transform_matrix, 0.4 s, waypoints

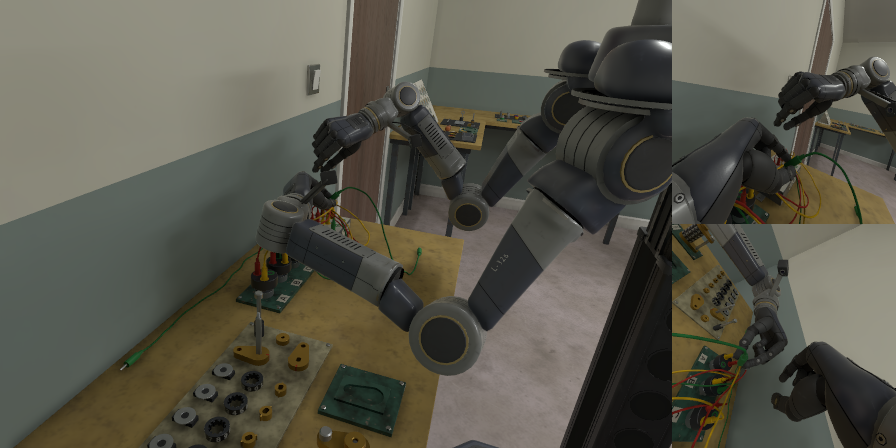R 552 -55 1061, 57 16 -81, 19 93 31, 8, tips 15 30 124, 15 63 125, 6 44 74, -10 40 66, -22 39 60. L 517 -10 1012, -32 -83 -46, -71 53 -46, 1, tips 16 -35 124, 16 -56 126, 6 -45 62, -10 -43 56, -22 -42 51. Base. Camera 232 800 1333, 28 -87 -40, -94 -33 6
right matrix: -0.800 0.188 0.570 0.552 0.330 0.931 0.157 -0.055 -0.501 0.314 -0.807 1.061; gripper: 0.008; thumb: 0.015 0.030 0.124; index: 0.015 0.063 0.125; middle: 0.006 0.044 0.074; ring: -0.010 0.040 0.066; little: -0.022 0.039 0.060
left matrix: -0.629 -0.707 -0.324 0.517 -0.175 0.535 -0.826 -0.010 0.757 -0.463 -0.460 1.012; gripper: 0.001; thumb: 0.016 -0.035 0.124; index: 0.016 -0.056 0.126; middle: 0.006 -0.045 0.062; ring: -0.010 -0.043 0.056; little: -0.022 -0.042 0.051
base: 0.000 0.000 0.000

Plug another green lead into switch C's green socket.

right matrix: -0.815 0.149 0.560 0.535 0.299 0.936 0.186 -0.027 -0.496 0.319 -0.807 1.031; index: 0.015 0.063 0.126; ring: -0.010 0.041 0.066; little: -0.021 0.039 0.060
left matrix: -0.618 -0.707 -0.342 0.526 -0.163 0.542 -0.825 -0.005 0.769 -0.454 -0.450 0.994; gripper: 0.000; thumb: 0.017 -0.046 0.121; index: 0.018 -0.044 0.122; little: -0.021 -0.042 0.051
